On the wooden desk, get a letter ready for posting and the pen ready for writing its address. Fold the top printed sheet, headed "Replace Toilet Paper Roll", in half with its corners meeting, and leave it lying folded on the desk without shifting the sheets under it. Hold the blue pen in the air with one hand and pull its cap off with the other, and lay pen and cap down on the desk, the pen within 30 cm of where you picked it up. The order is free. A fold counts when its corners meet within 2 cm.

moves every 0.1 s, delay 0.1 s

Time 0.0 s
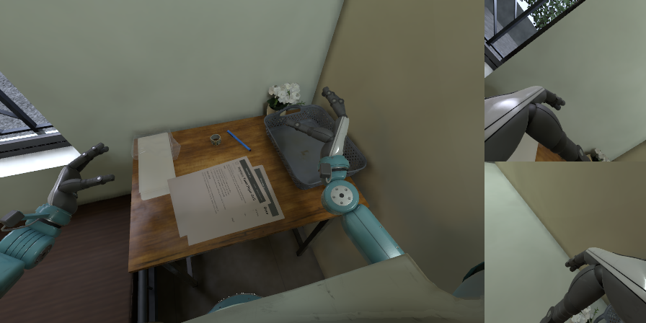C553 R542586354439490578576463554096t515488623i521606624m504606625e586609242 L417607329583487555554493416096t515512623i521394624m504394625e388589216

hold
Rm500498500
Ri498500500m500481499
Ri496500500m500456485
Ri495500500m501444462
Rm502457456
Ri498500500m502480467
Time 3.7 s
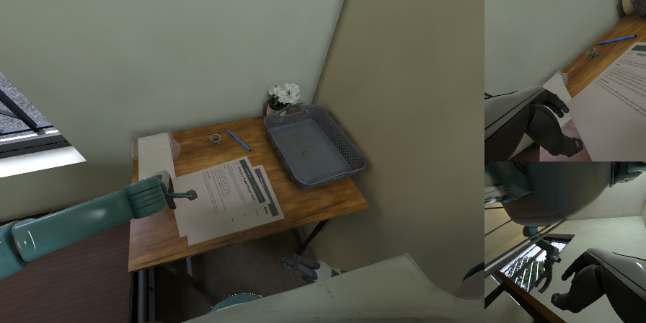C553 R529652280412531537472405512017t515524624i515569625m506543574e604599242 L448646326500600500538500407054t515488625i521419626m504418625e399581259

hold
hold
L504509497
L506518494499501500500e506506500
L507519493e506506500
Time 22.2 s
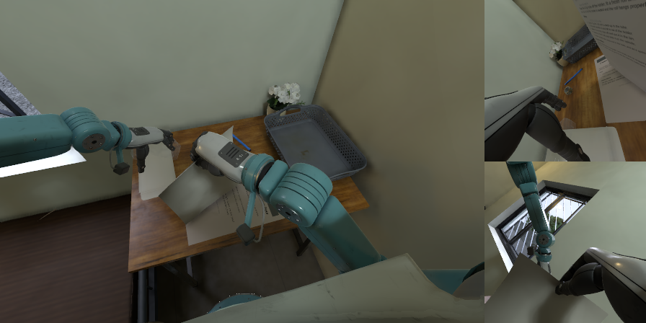C553 R479587316447574541442433546000t515541626i516553626m506544566e570612259 L440624346490599507439499421095t515509624i521401626m504397626e393543271

hold
hold
hold
hold
hold
hold
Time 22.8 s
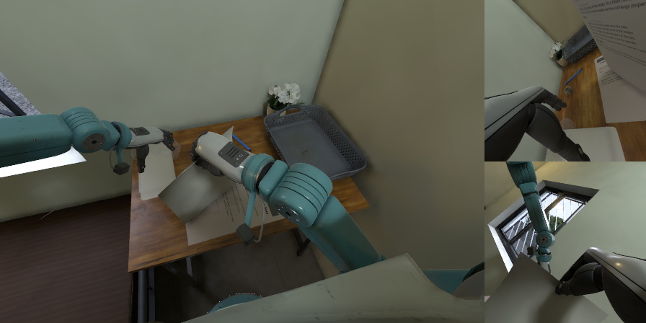C553 R479587316447574541442433546000t515541626i516553626m506544566e570612259 L440624346490599507439499421095t515509624i521401626m504397626e393543271

hold
hold
hold
hold
hold
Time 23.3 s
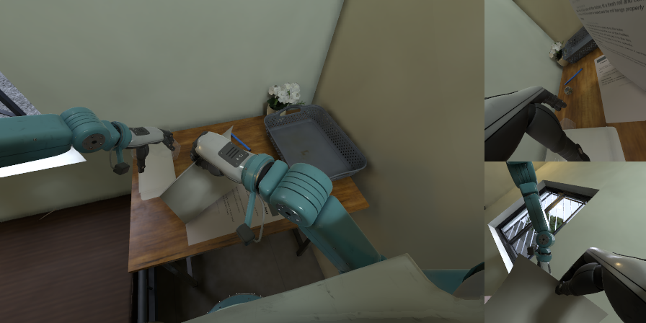C553 R479587316447574541442433546000t515541626i516553626m506544566e570612259 L440624346490599507439499421095t515509624i521401626m504397626e393543271

hold
hold
hold
hold
hold
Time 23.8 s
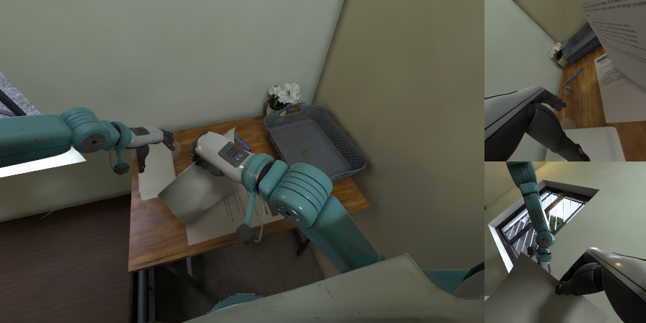C553 R479587316447574541442433546000t515541626i516553626m506544566e570612259 L440624346490599507439499421095t515509624i521401626m504397626e393543271

hold
hold
hold
hold
hold
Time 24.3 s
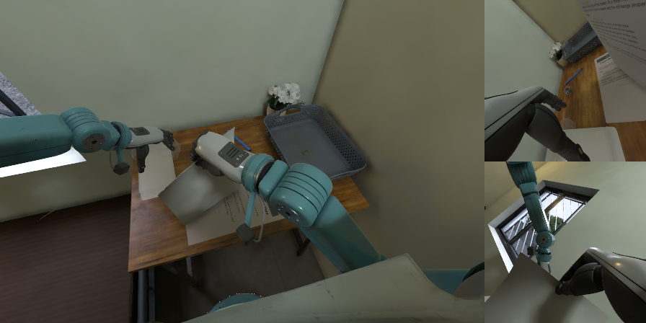C553 R479587316447574541442433546000t515541626i516553626m506544566e570612259 L440624346490599507439499421095t515509624i521401626m504397626e393543271

hold
hold
hold
R496504503501500501500
R491509506503500504500
R486515510506500507500
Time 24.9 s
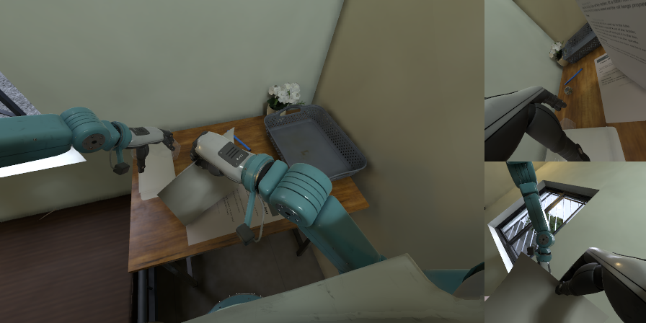C553 R479588316447574542442432545000t515541626i516553626m506544566e570612258 L440624346490599507439499421095t515509624i521401626m504397626e393543271

R483519513508500509500
R480525516509500511500
R479530517509500512500
R482536514508500511500
R487539510507500509500
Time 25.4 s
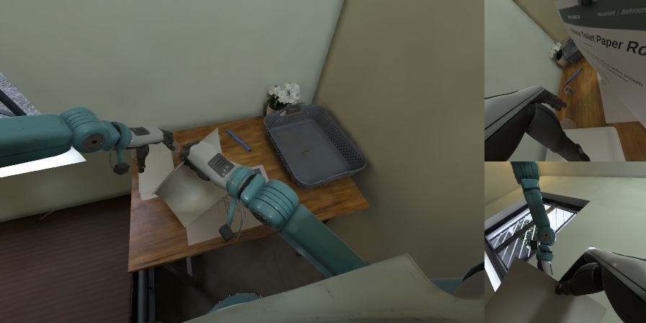C553 R469598323436558550454419536000t515541626i516553626m506544566e568613254 L440624346490599507439499421095t515509624i521401626m504397626e393543271

R492542506506500508500
R496543503505500506500
R501544499503500504500
R505542497502500502500
R507541495501500501500
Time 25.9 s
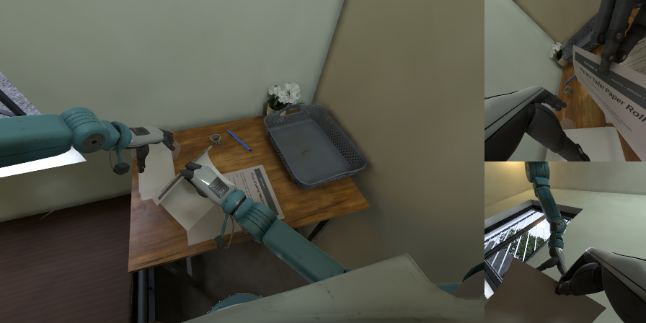C553 R465620326429544555465410527000t515541626i516553626m506544566e564613251 L440624346490599507439499421095t515509624i521401626m504397626e393543271

R509539493
R509534493499500499500
R508529494
R506523495499500498500
R505518496499500498500
